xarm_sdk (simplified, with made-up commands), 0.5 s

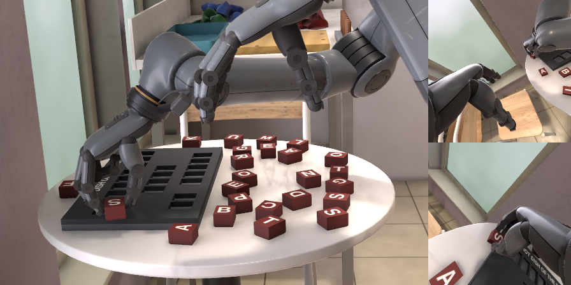R 635 -99 55, 1 0 -100, 99 16 1, 25, tips 17 26 124, 25 67 125, 6 67 125, -13 40 62. L 426 100 236, 0 0 -100, -100 0 0, 96, tips 17 13 122, 29 -106 123, 6 -107 125, -18 -107 121. Base. Camera 468 872 419, 2 -96 -28, -100 0 -6
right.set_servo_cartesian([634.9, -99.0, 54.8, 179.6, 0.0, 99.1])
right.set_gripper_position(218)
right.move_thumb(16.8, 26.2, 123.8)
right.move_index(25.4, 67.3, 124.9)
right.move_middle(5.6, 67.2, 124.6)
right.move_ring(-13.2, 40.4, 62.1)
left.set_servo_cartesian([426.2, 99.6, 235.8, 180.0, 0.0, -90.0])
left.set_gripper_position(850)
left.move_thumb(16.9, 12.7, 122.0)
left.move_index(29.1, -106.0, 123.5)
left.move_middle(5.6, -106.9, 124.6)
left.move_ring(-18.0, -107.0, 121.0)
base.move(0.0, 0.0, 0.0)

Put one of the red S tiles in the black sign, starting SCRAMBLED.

right.set_servo_cartesian([648.7, -128.9, 54.2, 179.7, -0.4, 40.8])
right.set_gripper_position(85)
right.move_thumb(17.9, 38.9, 120.8)
right.move_index(24.4, 60.7, 123.6)
right.move_middle(5.6, 61.4, 122.7)
right.move_ring(-13.3, 41.4, 57.2)
left.set_servo_cartesian([426.5, 99.6, 235.7, 180.0, 0.0, -90.0])
base.move(-0.1, 0.0, 0.0)
